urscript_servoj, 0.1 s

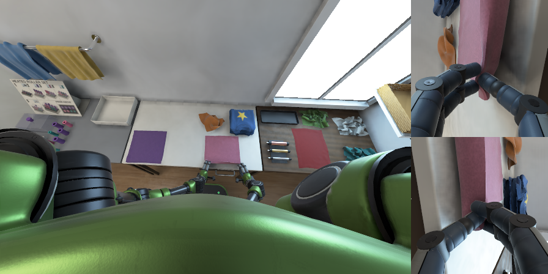R joints 47 -25 73 37 -46 -86, 321 -240 819, 88 27 -40, 41 1 91, 0, tips 0 -2 145, 12 -1 146, -12 6 148. L joints -65 -15 67 -32 -35 77, 326 -5 821, 88 -26 -39, -40 0 -91, 0, tips 0 7 145, 12 -7 148, -12 -7 147. Torso joints 843. Base. Head 3 66. Camera 90 3 1826, 41 2 -91, 5 -100 0
servoj([0.8227, -0.4278, 1.2662, 0.6519, -0.8072, -1.5050]) # right
rq_move(255) # right
set_thumb([0.000, -0.002, 0.145]) # right
set_index([0.012, -0.001, 0.146]) # right
set_middle([-0.012, 0.006, 0.148]) # right
servoj([-1.1419, -0.2635, 1.1712, -0.5542, -0.6031, 1.3427]) # left
rq_move(255) # left
set_thumb([0.000, 0.007, 0.145]) # left
set_index([0.012, -0.007, 0.148]) # left
set_middle([-0.012, -0.007, 0.147]) # left
set_torso([0.843])
set_base([0.000, 0.000, 0.0000])
set_head([0.0489, 1.1506])

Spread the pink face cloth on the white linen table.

servoj([0.9152, -0.4232, 1.2270, 0.7065, -0.8142, -1.6389]) # right
set_thumb([0.000, 0.023, 0.129]) # right
set_index([0.012, -0.019, 0.136]) # right
set_middle([-0.012, -0.017, 0.135]) # right
servoj([-1.1729, -0.2562, 1.1317, -0.6371, -0.5932, 1.4468]) # left
set_thumb([0.000, -0.018, 0.130]) # left
set_index([0.012, 0.016, 0.135]) # left
set_middle([-0.012, 0.015, 0.135]) # left
set_base([0.000, 0.000, 0.0001])
